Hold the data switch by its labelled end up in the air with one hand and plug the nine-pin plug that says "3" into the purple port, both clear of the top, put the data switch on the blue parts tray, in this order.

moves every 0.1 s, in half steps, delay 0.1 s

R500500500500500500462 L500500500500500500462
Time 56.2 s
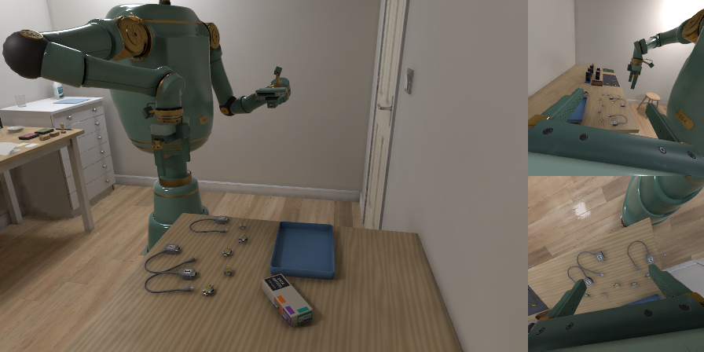C521 R435584488500600501533499594110e376508450 L494554572468507406406505533110e456574663

R509498491500492500500 L502502497503498500500
R522496479499478502500 L506504492508498499500
R540496462496460502500 L512508484514496498500
R556496447495444504500 L518514478520494497500
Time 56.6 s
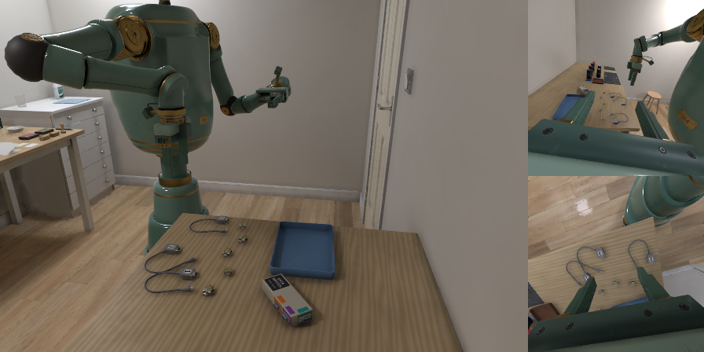C521 R440584484499600500518501598072e378512450 L495555570469513406405504531072e458573663

R567494435494432505500 L520516475524492495500
R573494429493426507500 L522518474525492496500
R577494425491422506500 L523518472528490496500
R577492425492422504500 L523518472528490496500
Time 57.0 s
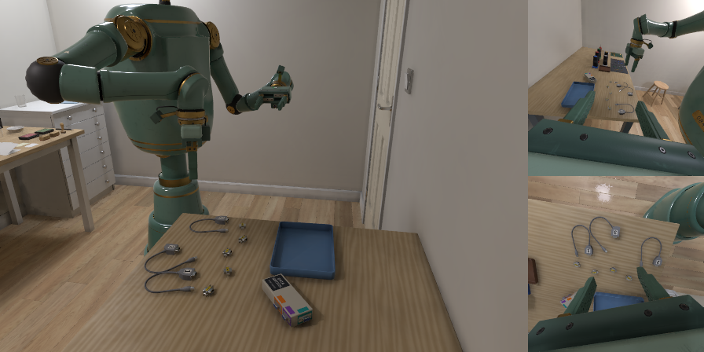C521 R455583469496600494466504594072e387524452 L500559564475530408404502526072e466571661

R578492426492422504500 L523518472528492496500
R579492424491422506500 L523518472528492496500
R581494423489422505500 L524518473528490496500
R581494423490422503500 L523518475528490496500e538484471
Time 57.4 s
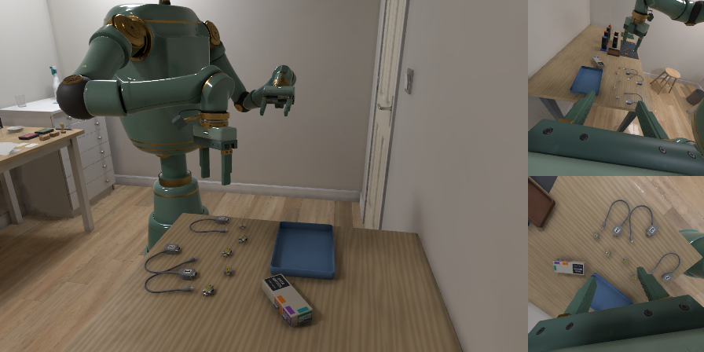C521 R472582454498599488420505560072e400532454 L505563558482549415402500520072e475567657

R579492424490422503500 L522518474528492496500
R579492424490422503500 L522518474528492496500
R581492425490422503500 L523518475528490496500
R581492425490422503500 L525516476526490494500
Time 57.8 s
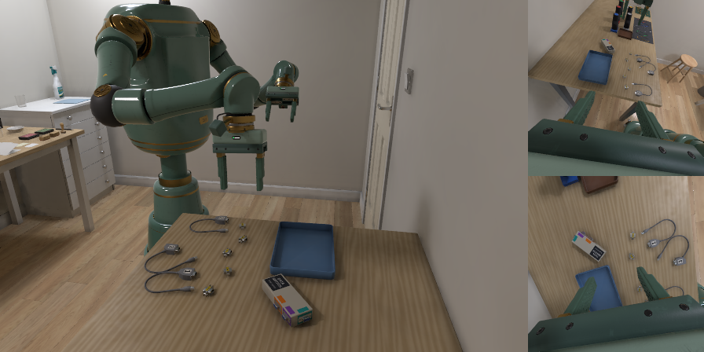C521 R489580438503599484400504508072e416536459 L510567553489566426401499514072e484563650

R574492432490428503500 L521514478525492496500e544466473
R562494441490438503500 L516512482522494496500e542466479
R546496454492454501500 L512508487517496497500e532472483
R535496466493466500500 L509506491511496498500e523478489
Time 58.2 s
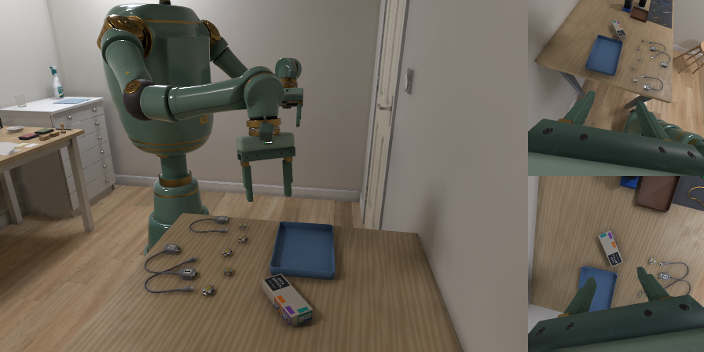C521 R502580426507598483407500463072e431532463 L513570549494577437400499509072e492556645

R520494480494480498500 L504502495507498497500e514484495
R509496491 L501502498
hold
hold
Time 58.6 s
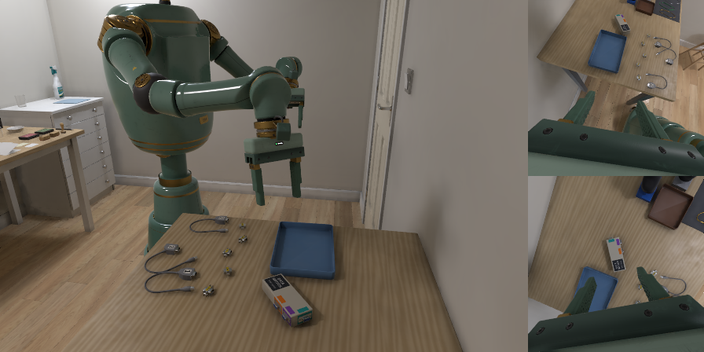C521 R505579424509598482411500455072e434530464 L514571548495579439400500508072e494554644

hold
R498504499500500500500 L499502502e506500505
R498512499e502516501 L499512502e513498512
R500524500e503530500 L500524500e521504515
R502536501e501542498 L500534500e521514515
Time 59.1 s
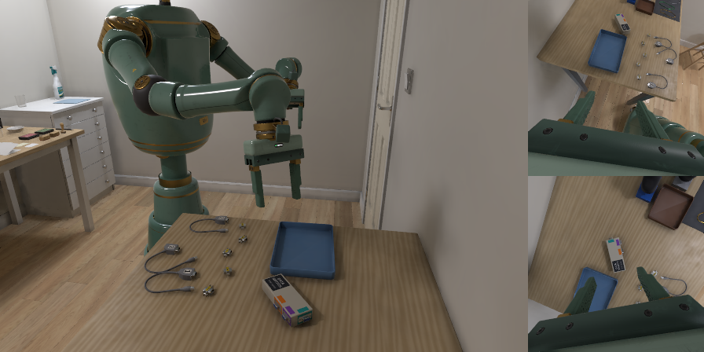C521 R505581424509598481411500455072e434534464 L514573548495579439400500509072e496554646

R500546500e500550497 L500546500e519524514
R498554499e500552497 L500554500499500502500e517528515
R499550502e500550497 L499550502e515532511
R499542502e499546494 L499540502e513532507
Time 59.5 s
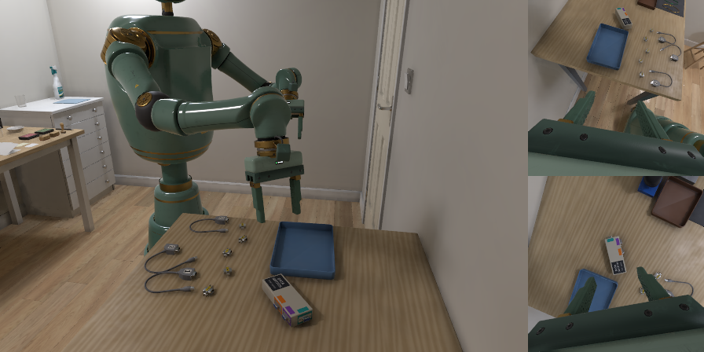C521 R505592424509598482411500455072e434544464 L514583548494579439400500508072e500560649

R499540502e499544494 L499540502e514532505
R500538500e500544493 L500538500500500500500e514532505
R500540500502500501500e502546494 L500540500e513534502
R500542500e500548493 L499544502e512538504
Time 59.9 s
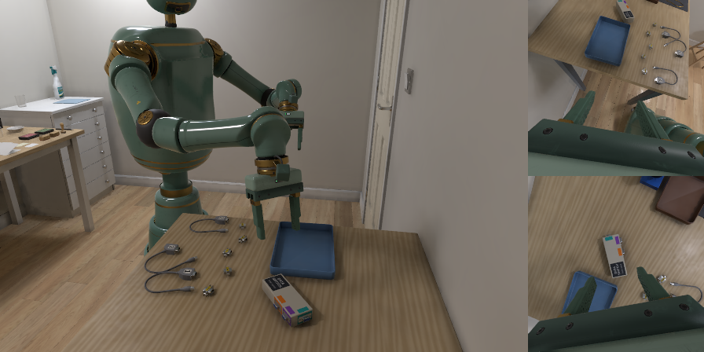C521 R505600424509598482411500455072e433554462 L514592548494579439400499508072e502567650

R499544502e497550493 L500544500e514538505
R499542502e496548492 L500542500e515536503
R500542500e496548492 L499542502e513538502
R500540500e497546490 L499538502e513538502
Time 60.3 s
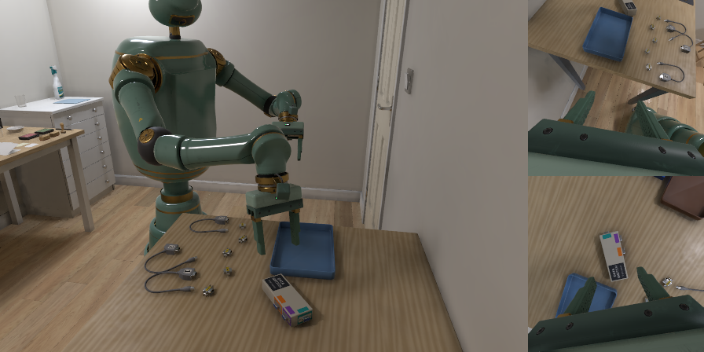C521 R505610424509598482411500455072e433564461 L514601548494579439400499508072e505575651

R500540500e497548490 L499540502e515538503
R497542500e495550489 L500544500e515538503
R499542502e495548489 L500544500e516538502
R500540500e495546489 L497540500e518536503
